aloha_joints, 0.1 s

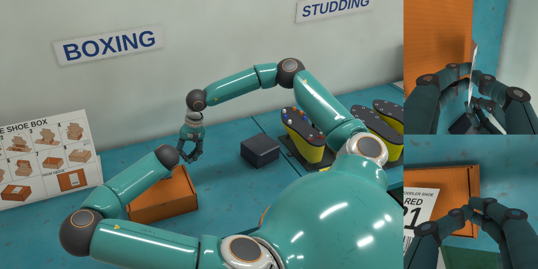R joints 132 46 -105 83 -62 62 -9, 573 -32 152, 10 18 -98, -41 -89 -21, 0, tips 0 -4 145, 12 5 146, -12 4 146. L joints 111 68 -80 121 -121 59 65, 570 82 186, 63 -29 -72, 65 -30 70, 0, tips 0 7 144, 12 -3 146, -12 -5 145. Torso joints 417. Base. Camera -191 529 949, 62 -51 -59, -67 -74 -6
[1.937, 1.189, -1.392, 2.107, -2.109, 1.035, 1.138, 0.00, 0.000, 0.007, 0.144, 0.012, -0.003, 0.146, -0.012, -0.005, 0.145, 2.298, 0.804, -1.838, 1.452, -1.082, 1.079, -0.155, 0.00, 0.000, -0.004, 0.145, 0.012, 0.005, 0.146, -0.012, 0.004, 0.146, 0.417, 0.000, 0.000, 0.000]

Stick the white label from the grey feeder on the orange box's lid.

[1.935, 1.187, -1.393, 2.107, -2.114, 1.037, 1.145, 0.00, 0.000, -0.018, 0.128, 0.012, 0.014, 0.136, -0.012, 0.011, 0.137, 2.296, 0.807, -1.836, 1.453, -1.082, 1.079, -0.161, 0.00, 0.000, -0.004, 0.144, 0.012, 0.005, 0.146, -0.012, 0.001, 0.146, 0.417, 0.000, 0.000, 0.000]
